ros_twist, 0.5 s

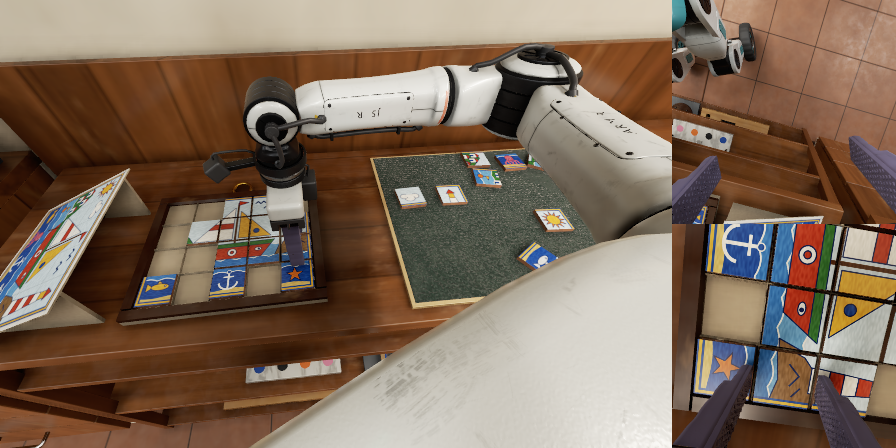R 448 -132 36, 0 0 -100, 93 -38 0, 63. L 280 359 284, 0 0 -100, 0 100 0, 128. Base. Head -30 50. Camera 137 -38 466, 56 -32 -77, -50 -87 0

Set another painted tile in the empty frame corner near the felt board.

right_twist: {linear: {x: -0.011, y: -0.104, z: 0.050}, angular: {x: 0.00, y: 0.00, z: -0.02}}
right_gripper: {position: 0.063}
left_twist: {linear: {x: 0.000, y: 0.000, z: 0.000}, angular: {x: 0.00, y: 0.00, z: 0.00}}
left_gripper: {position: 0.128}
cmd_vel: {linear: {x: 0.000, y: 0.000}, angular: {z: 0.000}}
head: {pan: 0.00, tilt: 0.00}
